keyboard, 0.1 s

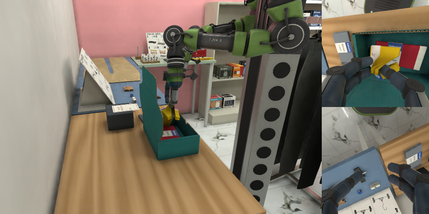R 96 322 1189, -34 91 -24, 3 -25 -97, 44, tips 0 -31 146, 12 30 147, -12 30 147. L 39 315 792, -9 96 28, 13 29 -95, 8, tips 0 13 146, 12 -13 146, -12 -12 146. Base. Camera 464, 0 39 92, 100 0 0

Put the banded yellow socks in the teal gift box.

L> d1 f9 s10 e1 x8
